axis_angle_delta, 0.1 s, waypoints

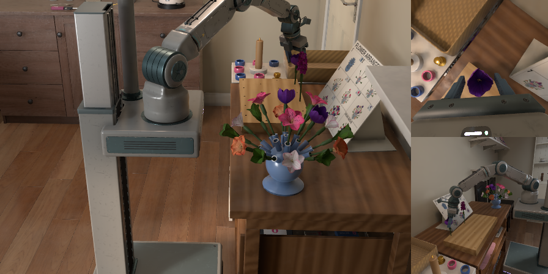R 544 575 148, 25 24 -94, 68 -74 -1, 68. Base. Camera 242 -1600 889, -3 89 -45, 100 4 0

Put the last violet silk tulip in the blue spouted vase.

position: 0.0 0.0 0.0; gripper: 2.8
base: 0.0 0.0 0.0
